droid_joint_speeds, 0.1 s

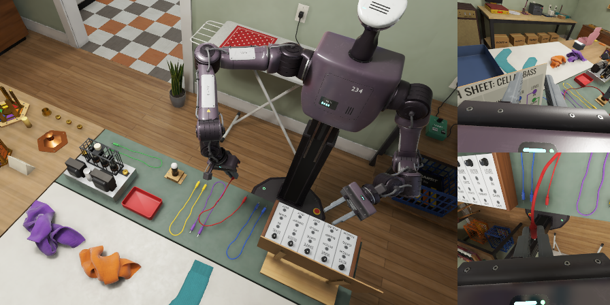R joints 90 65 -105 98 -72 26 -60, 404 -262 237, -20 42 -88, 2 -90 -43, 11. L joints -5 22 6 131 -53 -26 -127, 491 106 394, 75 -61 -26, -60 -79 13, 36. Torso joints 889. Base. Camera 1038 -59 1277, -56 -21 -80, -43 90 7

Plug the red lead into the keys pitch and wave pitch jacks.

[0.40, 0.44, 0.26, 0.14, -0.06, 0.40, -0.90, 1.00, -0.12, -0.26, -0.68, 0.01, 0.38, -0.54, -0.58, 0.68, 0.003, 0.000, 0.000, 0.00]
